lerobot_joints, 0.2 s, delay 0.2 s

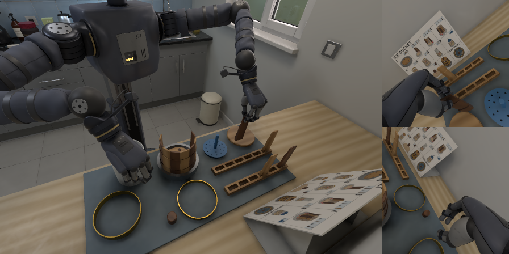R joints 71 69 -73 119 59 -65 44, 519 -273 1100, 0 0 -100, 99 17 0, 18, tips 15 31 125, 24 63 126, 6 64 125, -10 40 66, -21 40 59. L joints 108 47 -121 104 69 -41 49, 588 184 1084, 1 0 -100, -93 36 -1, 3, tips 15 -37 125, 24 -53 126, 6 -56 126, -10 -41 57, -21 -40 52. Torso joints 819. Base. Camera 802 -388 1530, -50 55 -67, 72 70 5
{"right_j1.pos": 71.3, "right_j2.pos": 68.9, "right_j3.pos": -72.6, "right_j4.pos": 119.1, "right_j5.pos": 59.4, "right_j6.pos": -65.3, "right_j7.pos": 44.4, "right_grip.pos": 18, "right_thumb_x.pos": 15.3, "right_thumb_y.pos": 30.6, "right_thumb_z.pos": 124.7, "right_index_x.pos": 24.0, "right_index_y.pos": 62.9, "right_index_z.pos": 125.9, "right_middle_x.pos": 6.3, "right_middle_y.pos": 63.6, "right_middle_z.pos": 125.4, "right_ring_x.pos": -10.0, "right_ring_y.pos": 40.2, "right_ring_z.pos": 66.1, "right_little_x.pos": -21.1, "right_little_y.pos": 39.6, "right_little_z.pos": 59.3, "left_j1.pos": 107.9, "left_j2.pos": 46.8, "left_j3.pos": -121.3, "left_j4.pos": 103.8, "left_j5.pos": 68.9, "left_j6.pos": -40.6, "left_j7.pos": 48.6, "left_grip.pos": 3, "left_thumb_x.pos": 14.8, "left_thumb_y.pos": -36.7, "left_thumb_z.pos": 124.5, "left_index_x.pos": 24.3, "left_index_y.pos": -53.3, "left_index_z.pos": 126.1, "left_middle_x.pos": 6.3, "left_middle_y.pos": -55.5, "left_middle_z.pos": 125.6, "left_ring_x.pos": -9.5, "left_ring_y.pos": -41.3, "left_ring_z.pos": 56.8, "left_little_x.pos": -21.3, "left_little_y.pos": -40.1, "left_little_z.pos": 51.9, "t1.pos": 819.0, "forward.pos": 0.0, "left.pos": 0.0, "turn_left.pos": 0.0}

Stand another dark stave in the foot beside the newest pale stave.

{"right_j1.pos": 71.3, "right_j2.pos": 68.9, "right_j3.pos": -72.6, "right_j4.pos": 118.9, "right_j5.pos": 59.5, "right_j6.pos": -65.2, "right_j7.pos": 44.2, "right_grip.pos": 18, "right_thumb_x.pos": 15.3, "right_thumb_y.pos": 30.1, "right_thumb_z.pos": 124.7, "right_index_x.pos": 24.0, "right_index_y.pos": 63.3, "right_index_z.pos": 125.9, "right_middle_x.pos": 6.3, "right_middle_y.pos": 63.6, "right_middle_z.pos": 125.4, "right_ring_x.pos": -10.1, "right_ring_y.pos": 40.2, "right_ring_z.pos": 66.1, "right_little_x.pos": -21.5, "right_little_y.pos": 39.6, "right_little_z.pos": 58.7, "left_j1.pos": 107.6, "left_j2.pos": 44.4, "left_j3.pos": -117.8, "left_j4.pos": 125.4, "left_j5.pos": 51.5, "left_j6.pos": -62.0, "left_j7.pos": 85.7, "left_grip.pos": 0, "left_thumb_x.pos": 16.0, "left_thumb_y.pos": -46.5, "left_thumb_z.pos": 121.5, "left_index_x.pos": 22.8, "left_index_y.pos": -47.6, "left_index_z.pos": 124.2, "left_middle_x.pos": 6.0, "left_middle_y.pos": -50.7, "left_middle_z.pos": 123.5, "left_ring_x.pos": -10.5, "left_ring_y.pos": -42.1, "left_ring_z.pos": 56.0, "left_little_x.pos": -21.2, "left_little_y.pos": -40.9, "left_little_z.pos": 51.1, "t1.pos": 818.8, "forward.pos": 0.1, "left.pos": 0.0, "turn_left.pos": 0.0}
